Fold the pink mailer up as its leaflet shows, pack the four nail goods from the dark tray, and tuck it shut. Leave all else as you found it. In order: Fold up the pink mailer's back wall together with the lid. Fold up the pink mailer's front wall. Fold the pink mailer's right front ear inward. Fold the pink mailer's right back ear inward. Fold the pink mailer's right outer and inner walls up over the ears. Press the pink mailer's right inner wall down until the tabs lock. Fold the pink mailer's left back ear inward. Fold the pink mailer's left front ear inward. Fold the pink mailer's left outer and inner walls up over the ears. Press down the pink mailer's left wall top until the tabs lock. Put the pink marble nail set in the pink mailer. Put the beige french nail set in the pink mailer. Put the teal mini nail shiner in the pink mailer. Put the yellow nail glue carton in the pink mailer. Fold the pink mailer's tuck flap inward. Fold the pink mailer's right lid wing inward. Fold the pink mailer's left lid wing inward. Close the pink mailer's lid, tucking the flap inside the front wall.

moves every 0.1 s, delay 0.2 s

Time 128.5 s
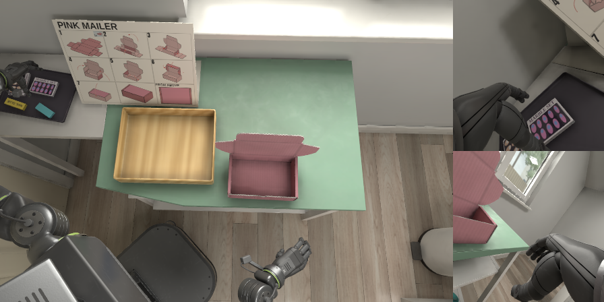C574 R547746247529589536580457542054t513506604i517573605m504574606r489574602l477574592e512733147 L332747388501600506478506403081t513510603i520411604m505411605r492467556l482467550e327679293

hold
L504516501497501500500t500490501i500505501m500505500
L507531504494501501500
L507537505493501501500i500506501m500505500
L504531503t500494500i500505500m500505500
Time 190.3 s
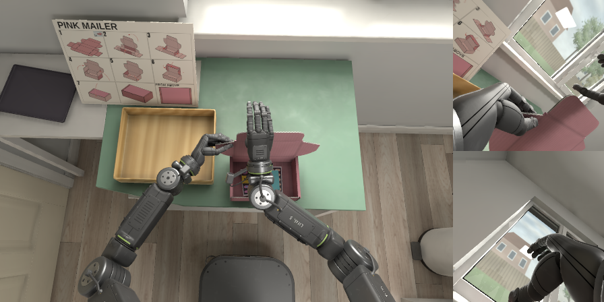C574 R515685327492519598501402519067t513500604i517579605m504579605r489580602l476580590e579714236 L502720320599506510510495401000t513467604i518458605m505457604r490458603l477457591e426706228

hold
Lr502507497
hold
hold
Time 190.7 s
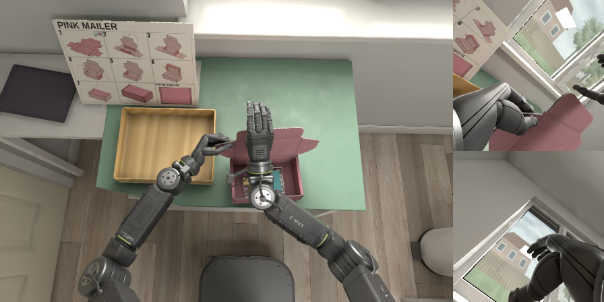C574 R515685327492519598501402519067t513500604i517579605m504579605r489580602l476580590e579714236 L502719320599506510510495401000t514467604i518458605m503458603r488459602l477458591e426706227

R499503501
R497507503
R497509503
R499509500
R501507495
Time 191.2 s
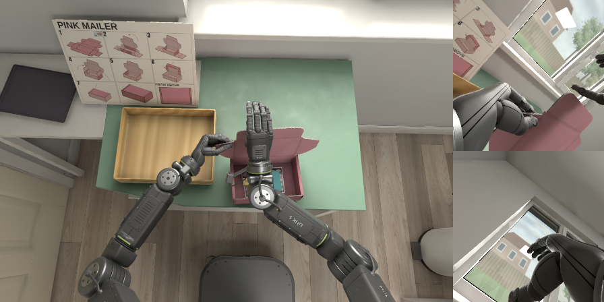C574 R514686328492519598501402519067t513500604i517579605m504579605r489580602l476580590e578714236 L502719319599506510510495401000t514467604i518458605m503458603r489460603l477458591e426706227

R502505489
R502504484 Li497525485m501507496r502508496
R502504481t499496500
R502506477t499493500
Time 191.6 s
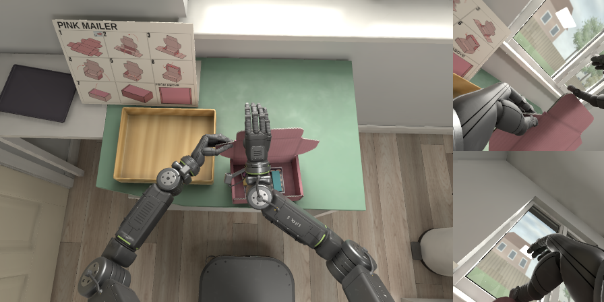C574 R514688327492519598501402519063t513504605i517579605m504579605r489580602l476580590e579714235 L502720319599506510510495401000t513467604i518458605m503458603r489459603l477458591e426706227

R502508474t499491499
R503512472t499490499
R503516472t499487498
R503521474t499483498
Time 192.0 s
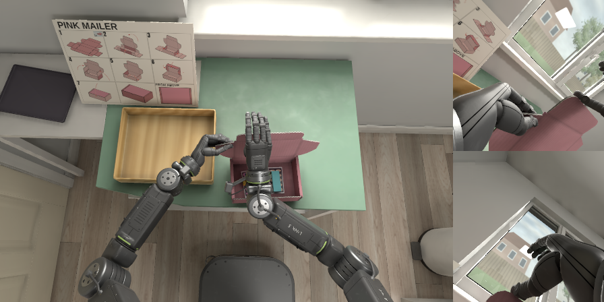C574 R514690320492519598501402519058t513509606i517579605m504579605r489580602l476580590e580717230 L502720319599506509510495401000t513468604i518458605m504458603r487460603l477458591e426706227

R502526477t498477497e509506486
R502532482t498472496
R502535488497499500500t498467495
R503531499487491500500t498462494
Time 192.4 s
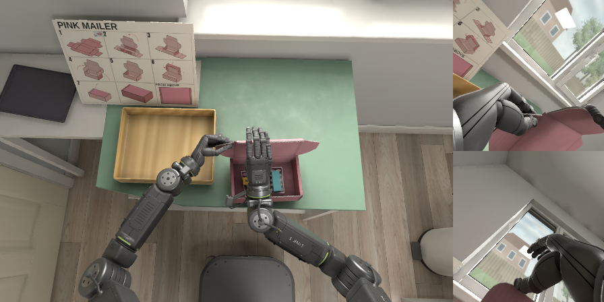C574 R515694312492518598502402518048t514518605i517579605m504579605r489580602l476580590e583719225 L502720319599506510510495401000t513467604i518458605m504458604r487459603l477458591e426706228

R503520508476482502500t500470493e524496499
R504512513464479504500e527490509
R503510515455481506500t499489495e525483523
R501511515451485506500t499497498e520476536 Lt505462475i497525484r504509495
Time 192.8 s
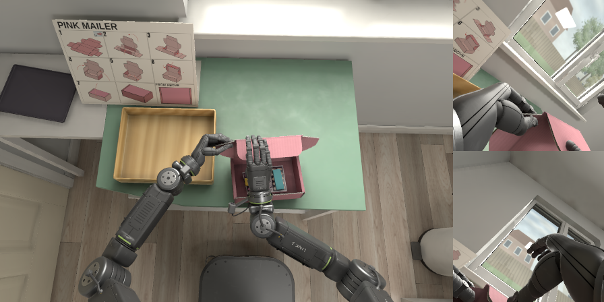C574 R515704312482533593500406533080t512487602i517579605m504579605r489580602l476580590e589719224 L502720320599506510510495401000t513467604i518458605m504458604r487459603l477458591e426706227

R499513515449488506500t499503500e516470545
R499516514447490506500t500506501
R499516512449491507500t500509501
R500511507461494506500t498510500 Lm500506497r503510495
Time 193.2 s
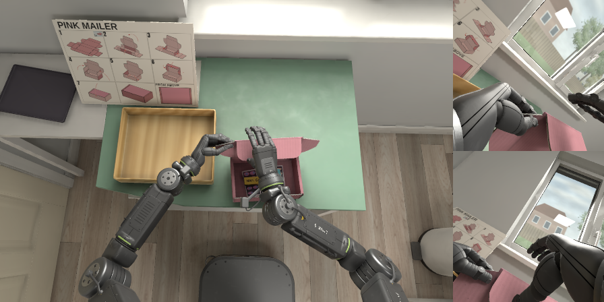C574 R515709317466571562498434575080t512484600i517579605m504579605r489580602l476580590e594711236 L502720320599506510510495401000t513467604i518458605m504458603r488459603l477458591e426706227

Rt502508500
hold
R500500499t502503501
Rt500502501
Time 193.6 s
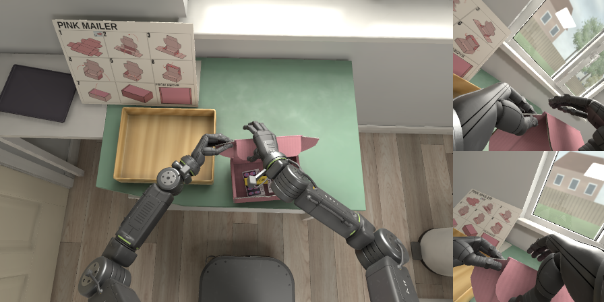C574 R515713319458587527496468595073t512493601i517579605m504579605r489580602l476580590e595705243 L502720320599506510510495401000t513467604i518458605m502458604r487460603l477458591e426706227

Rt503501501
R500501500499500500500t502504502i500496500m500497500r500497500l501498501
R499505501491499500500t500506503i500494500m500495500r500494500l501496502
R499509502483497501500t499507503i500494500m500495500l500496502 Lt504462475i497526484r505510494
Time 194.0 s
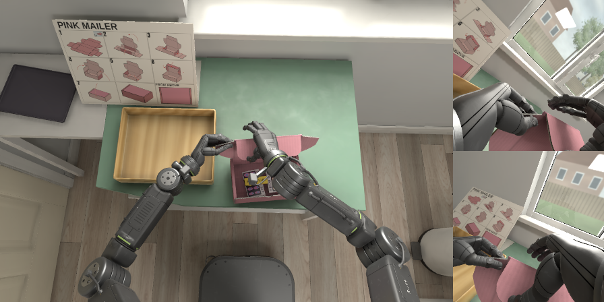C574 R515713318458587525495470595073t513493601i517579605m504579605r489580602l476580590e595704244 L502719320599506510510495401000t513467604i518458605m502458604r487460603l477458591e426706227

R499510501481497501500i500494500m500495500r500494500l500496501
R500509499484498500500t500505501i500494500m500495500r500495500l500494501
R500507496488500500500t500503501i500494501m500495500r500495500l500496500
R501507495490500499500i500494501m500495500r500495500l499499499
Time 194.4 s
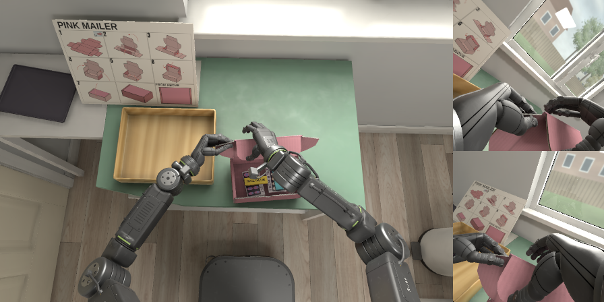C574 R515716319457590510493485599063t512496604i517571605m504573605r489572602l477574592e593702247 L502719320599506510510495401000t512467604i518458605m502458604r487460603l477458591e426706227

R501506494i500495500m500495500r500495500l499501499
R501505495i500494500m500495500r500495500l499502498
R501505495t500499500i500494500m500495500r500495500
R501505495i500494500m500495500r500495500
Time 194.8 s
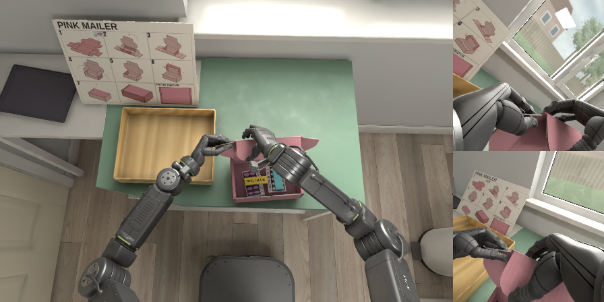C574 R515718317458591501492496600054t513499605i517564606m504566605r489566602l478568593e593701248 L502719319599506510510495401000t512468604i518459605m502458604r487460603l477458591e426706227

R501505497i500494500m500495500r500495500l500498499
R501504499t499501500i500498500m500495500r500495500l500495500
R500503501i500498499m500495500r500495500l500494500
R500503502t499503501i500496499m500499500r500494500l500493500
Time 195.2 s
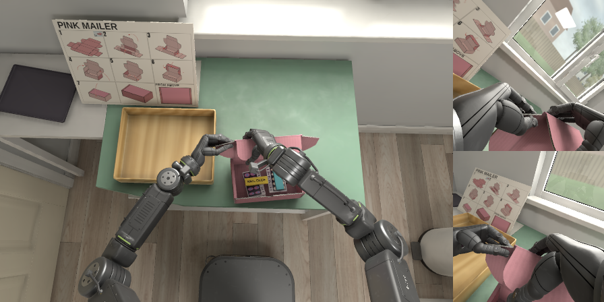C574 R515719316458591500492496600052t513495604i517560606m504560605r489560602l477568591e593702247 L502720319599506510510495401000t512468604i518458605m502458604r487460602l477458591e426706227

R500502503t500518502i500489498m500497499r500499500l500489500
R500502503t501535500i500483496m500495498r500497499e500497503
R500502503t502545495i499480493m500491496r500496499l500498500 Lt504462475i498527483r505511494
R500501503l500499500
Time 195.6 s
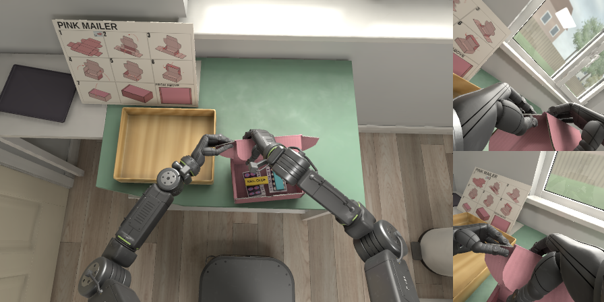C574 R515720317458591500492496600049t513496604i518557605m504558605r489557602l477558592e592702248 L502720320599506510510495401000t512467604i518458605m502458604r487460602l477458591e426706227

R501501503t503539495m500495498r500497499l500498500
R501499503m500498500r500497499l502496500 Lt501463476i498530481m501504498r502505497
Ri500487495m500500501
Ri500488496m500499500l502496500 Lt500464476i498531480r502503498
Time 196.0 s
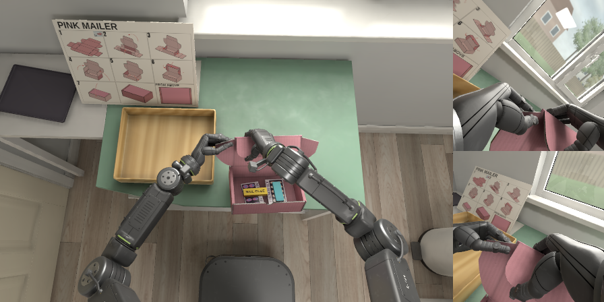C574 R514721318458591500492496600034t513504605i517551604m504551602r489552601l476559592e593701248 L502719320599505510510494401000t515466604i517456606m503460603r490465600l477458591e425706228

Rt501534495r500499500
hold
Lt499465476i498532479r501503498
Rr500499500 Lr500502499
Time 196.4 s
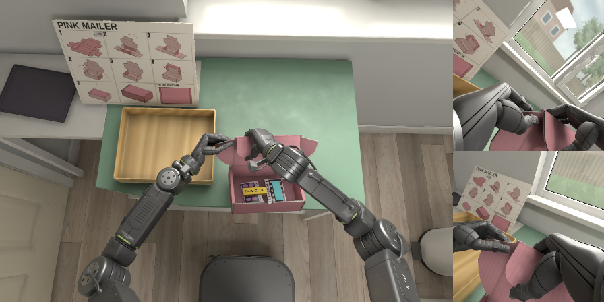C574 R514721318458591500492496600034t513504605i516551604m504551603r489550600l477558592e593701248 L502719320599505510510494401000t515466604i517455606m503459603r491464601l477458591e425706228

Ri501489496
hold
Ri500489496r500499500
hold
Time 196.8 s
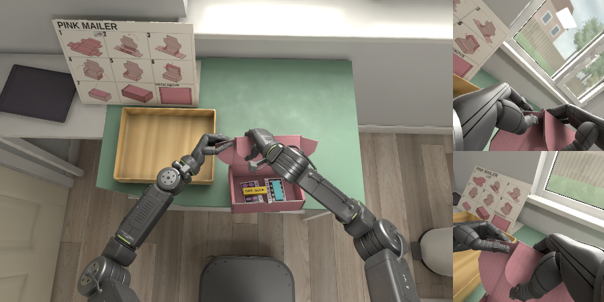C574 R514722318458591500492496600034t513504605i518551604m504551603r489549600l477558592e593701248 L502719320599505510510494401000t515465604i517455606m503459603r490464601l477458591e425706228

Ri499490496
Lt498465477m501505497
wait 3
Rt500534495i500490497m500499499
Lt498465477i498533478
hold
hold
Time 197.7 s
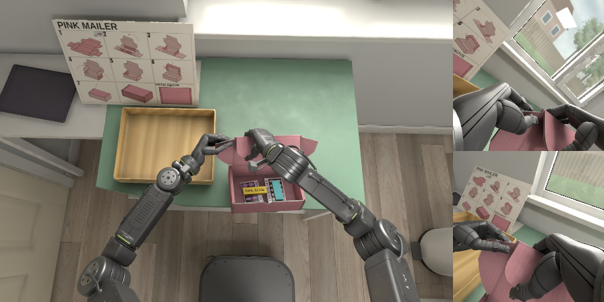C574 R514722318458591500492496600034t513504605i518551604m504550602r489549600l477558592e593701248 L502719320599506510510494401000t514466604i517455606m503459603r490464601l477458591e425706228

Rt501534495
Lt497465477r500501499
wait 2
Ri499491497
Rl502497499
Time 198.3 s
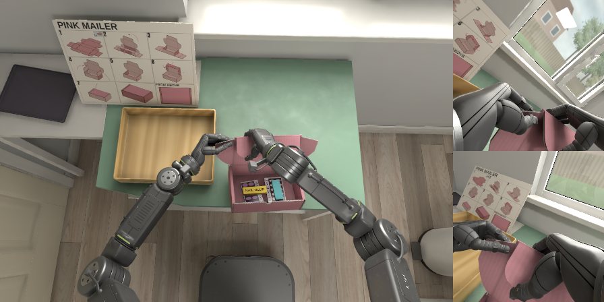C574 R514722318459591500492496600034t513504605i518551604m504551602r489549601l477558592e593701248 L502719320599505510510494401000t514466604i517455606m503459603r490463601l477458591e425706228

Rt501531496
Rt500514500i500496499m500499500l500499500
Rt500499500i501500500m500501500l499501501
Rt500499500i501501500r500501500l499502501
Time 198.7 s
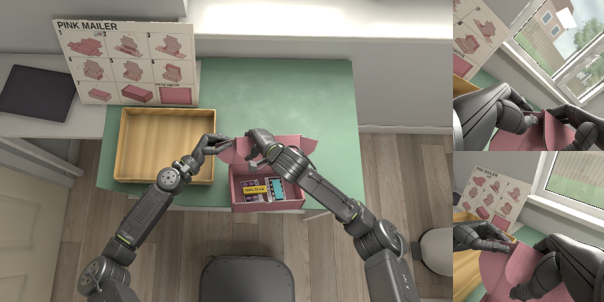C574 R514722318458591500492496600035t513503605i517551604m504551602r489549601l478557591e593701248 L502719320599505510510494401000t514466604i517455606m503459603r490463601l477458591e425706228

Rt500501501i500502500m500502500r500502500l500502500
R501498500t500503501i500502500m500502500r500503500l500503500
Rt500503501i500503500m500504500r500504500l500504500 Lt498465477r502506498
Rt501497499i500517500m500515501r500516501l499516500
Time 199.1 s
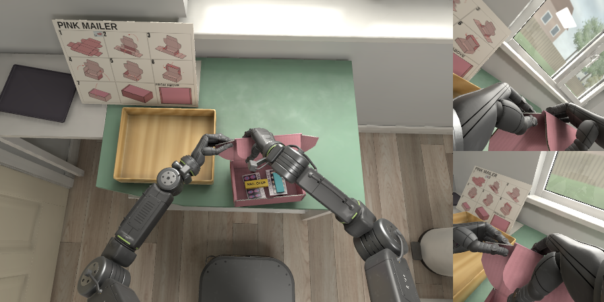C574 R514721318458591500492496600047t512494604i517554605m504553603r489552601l477560592e592701248 L502719320599506510510494401000t512466604i517457606m503458604r489459603l477458591e425706228

Rt501496499i500523500m500522502r500526500l498523496
Rt501497499i500520500m500521502r501521501l499521494
Rt501499500i500511500r500513500l502508496
Rt501500500l501500500 Lt501463477i497529480
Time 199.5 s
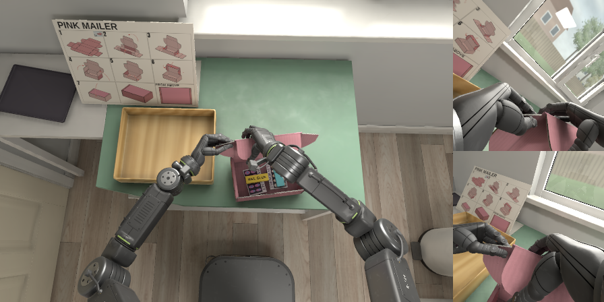C574 R514721318458591500492496600073t512489603i518575605m503574605r489575602l475581589e593701248 L502719320599506510510495401000t511468604i517458605m503458604r489459604l477458591e425706227

Rr500502500
Rt501502500l500497501
Rt501503501l500498501
Rt501504501
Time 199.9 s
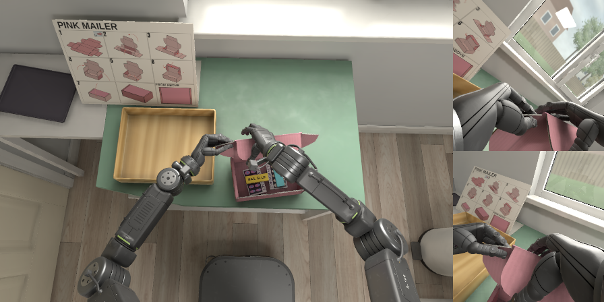C574 R514721318458591500492496600078t513488602i518579605m503579605r490579602l477581589e592701248 L502719319599506510510495401000t511468604i518459605m503458604r489459603l477458591e425706227

Rt500504501
Rt500505501
Rt500505501
Ri500502500m500503500r500502500l500502499
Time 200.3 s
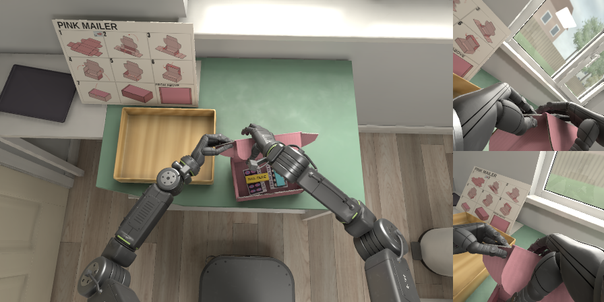C574 R514721318458591500492496600076t513491603i518579605m503579605r490579602l477580590e592701248 L502719320599506510510495401000t511468604i518459605m503458604r489459604l477458591e425706227

R503494493502500500500t500502500i500503500m500504500r500504500l500503499
R505487484504500500500i500503500
R506475481506499500500t501501500l500503499
R504464484507499499500
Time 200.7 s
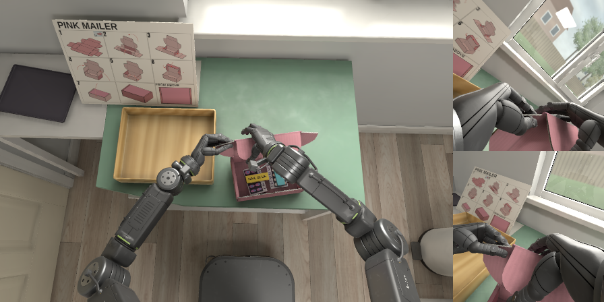C574 R515720317458591502492495600076t513493603i518582605m503582605r490583602l477583589e594701247 L502719320599506510510494401000t511468604i518459605m503458604r489459603l477458591e425706227

R502454495508498499500t500498500
R499448505508498499500t499496500l500499500
R497449516508498499500 Lt502462476m501505498
R496453525508498499500
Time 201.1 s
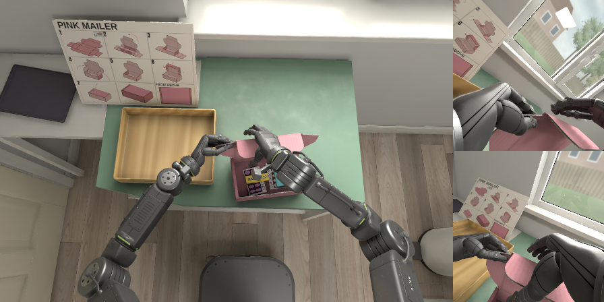C574 R516707314459591509491487599079t513491603i518583605m503583605r490583602l477583589e596699249 L502719319599506510510495401000t511468604i518459605m503458604r489459604l477458591e425706227

R495467531508498499500t500501500
R495484532508498499500t500503501l499503499e490484515
R496496526t500503501
R498501515504500500500t500504501
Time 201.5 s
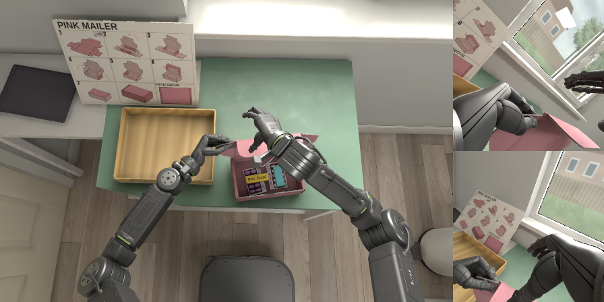C574 R514696323460590515488479597079t512491603i518583605m503583605r490583602l477580590e592693255 L502719319599506510510495401000t512468604i518459605m503458604r489459603l477458591e425706227

R500501506t500504501
hold
R501500500501500500500
Rt500501500
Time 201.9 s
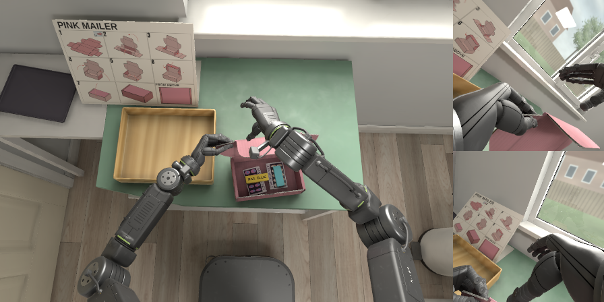C574 R514696327460590518488476596075t513495605i518583605m503583605r490583602l476583588e592692256 L502719319599506510510495401000t512468604i518459605m503458604r489459604l477458591e425706227

hold
Lt502463476r502508496l499500500
hold
R501500498t500503500i500496500m500496500r500496500l500497501
R501504495498500500500t500508500i500490500m500490500r500491500l500492503 Lt503463477r502509495l501501500
R502507492497500500500t500511500i500488500m500488500r500488500l500491503
R502509491495500500500t500510500i500488500m500488500r500488500l500491502
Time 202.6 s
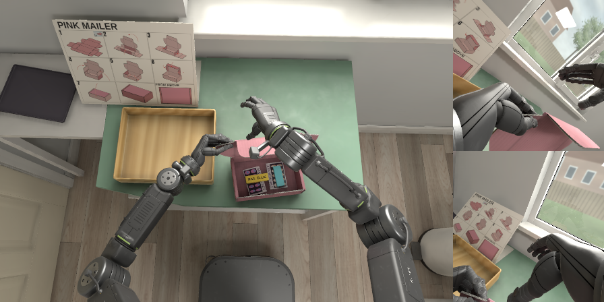C574 R514696328460590518488475596070t513498605i518580605m503581605r490581602l477581589e592692256 L502719319599506510510495401000t512468604i518459605m503458604r490459603l476458591e425706227

R502510490495500500500t500510500i500488500m500488500r500488500l500493501
R502510490495501500500t500510500i500495500m500495500r500495500l500495500 Li497528480r501507496l500501500
R502510489495501500500i500495500m500495500r500495500l500496500
R502510489495500500500t500504499i500496499l500495500
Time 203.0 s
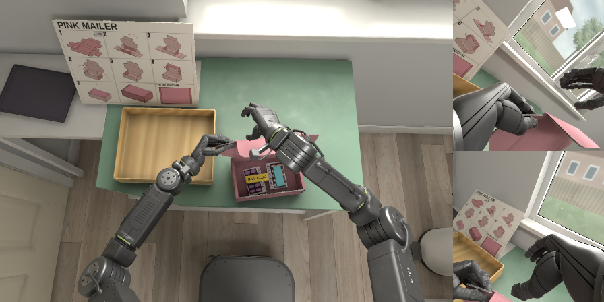C574 R514699325460591514488480597042t513510605i518565605m503565605r490566602l477570592e592693255 L502719319599506510510495401000t512468604i518459605m503458604r490459603l477459591e425706227

R502511489495500500500t500499500i500499500m500499500r500499500l500499500
R502511490495500500500t500504499i500498500m500499500r500499500l500497500
R501511490495500500500t501517497i500492499m500496499
R501511490495500500500t500501500i500500501m500499500
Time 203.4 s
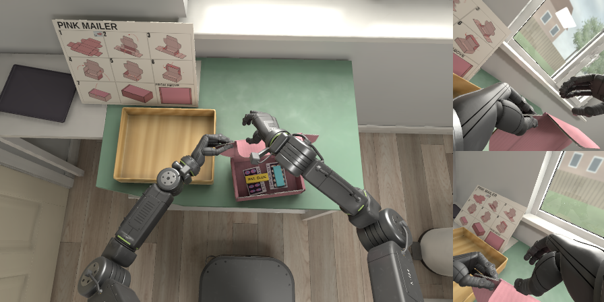C574 R514703322460591509488485598034t513515605i518562605m504563605r490564602l477566592e593695253 L502719319599506510510495401000t512468604i517459605m503458604r489459603l477459591e425706227

R502511490495500500500i500502500
R502513492
R502515494i500502500m500501500
R501518495
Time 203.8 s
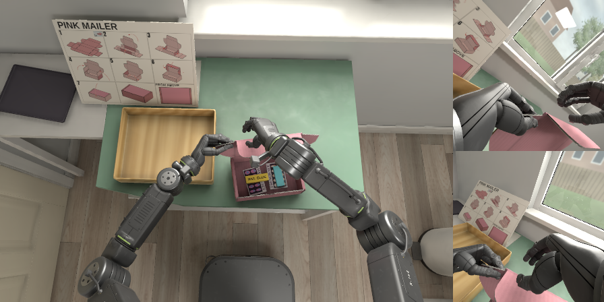C574 R515706319460592505489490599029t513519604i518561605m504561605r490563602l477564592e593696252 L502719319599506510510495401000t512468604i517459605m503458604r489459603l477459591e425706227

R501520496
R501521497 Lt503462476r502508496l499501500
R501520497
R501519497t499498500
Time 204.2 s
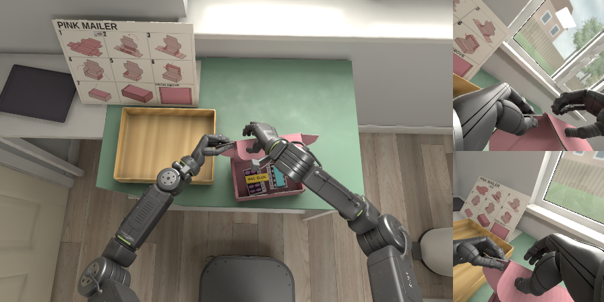C574 R515712318460592504489491599031t513518604i518562605m504562605r490563602l477564592e593699250 L502719319599506510510495401000t512468604i517459605m503458604r489459603l477459591e425706227

R500517498
hold
Rt498499500 Lm501504498r501507496l500502499
Rt498500500
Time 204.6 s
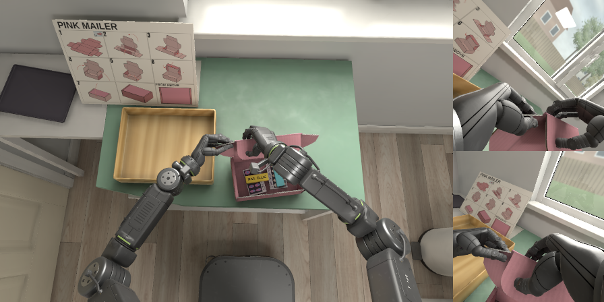C574 R515717317460592503489491599033t514516604i518562605m504562605r490563602l477564592e593701248 L502719319599506510510495401000t512468604i517459605m503458604r490459603l476459592e425706227

R501501499
Rt498501500
hold
Rt499500500i500495500m500496500r500496500l500496500
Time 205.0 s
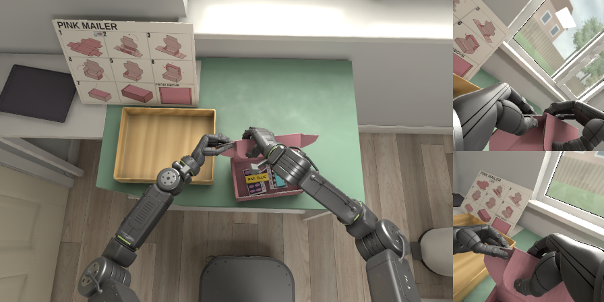C574 R515718317460592503489491599034t513515604i518562605m504562605r490563602l477564592e594701248 L502719319599506510510495401000t512468604i517459605m504458604r489459603l476460591e426706227

Ri500494500m500495500r500495500l500495500
R500500500i500494500r500495500l500495500
Ri500494500m500495500r500495500l500495500
Rt499500500i500499500m500495500r500495500l500495500
Rt500509499i500495499m500499500r500494500l500495500
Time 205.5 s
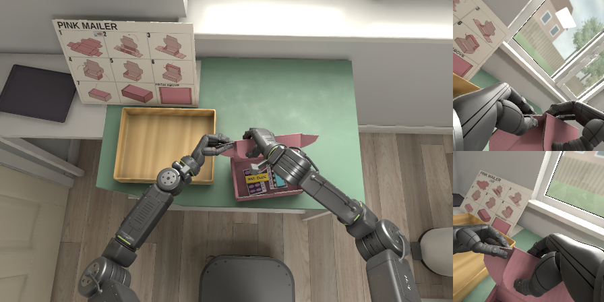C574 R515718317460592503489491599030t513515604i518557606m504557605r490558602l477559592e593701248 L502719319599506510510495401000t512468604i517459605m504458604r489459603l476460591e426706227

Rt500511498
Rt500513498i500493498m500499499r500498499 Lt504462476m499503498l501501500
Rt500512498i500493498m500497499r500497499
Rt500512498i499492498l501498500
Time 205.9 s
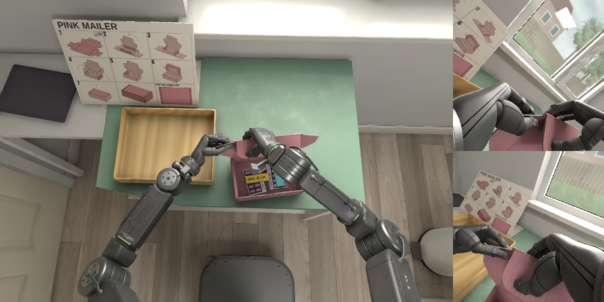C574 R515718317460592503488491599026t514517604i518555606m504556605r490554603l476554592e593701248 L502719319599506509510495401000t512468604i517459605m504458604r489459603l476460591e425706227

R501499500t500512498i499491498m500496499r500497499l501498499
Rt500512497i499490497m500496499r500497499
R501499500500501500500t500513497i500488497m500495499r500496499l500499500
R502499501500502500500t500513497i500488497m500495499 L501499502500502500500
